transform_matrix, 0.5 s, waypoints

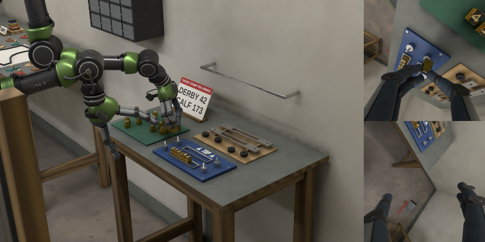R 361 -231 229, 67 -2 -74, 74 -2 67, 126, tips 0 -75 146, 12 74 147, -12 74 147. L 516 151 86, 18 -39 -90, 57 79 -23, 5, tips 0 13 145, 12 -13 147, -12 -7 145. Base. Camera 348 -1615 888, 10 91 -41, 99 -13 -4
right matrix: 0.032 0.741 0.671 0.361 1.000 -0.023 -0.022 -0.231 -0.001 0.671 -0.741 0.229; gripper: 0.126; thumb: 0.000 -0.075 0.146; index: 0.012 0.074 0.147; middle: -0.012 0.074 0.147
left matrix: -0.801 0.572 0.179 0.516 0.476 0.788 -0.391 0.151 -0.364 -0.228 -0.903 0.086; gripper: 0.005; thumb: 0.000 0.013 0.145; index: 0.012 -0.013 0.147; middle: -0.012 -0.007 0.145
base: 0.000 0.000 0.000

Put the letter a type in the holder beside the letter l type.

right matrix: 0.031 0.741 0.671 0.361 1.000 -0.023 -0.021 -0.231 0.000 0.671 -0.741 0.229
left matrix: -0.802 0.571 0.174 0.545 0.476 0.787 -0.392 0.015 -0.361 -0.232 -0.903 0.085; gripper: 0.000; thumb: 0.000 0.008 0.143; index: 0.012 -0.007 0.144; middle: -0.012 -0.008 0.145
base: 0.001 0.001 0.000
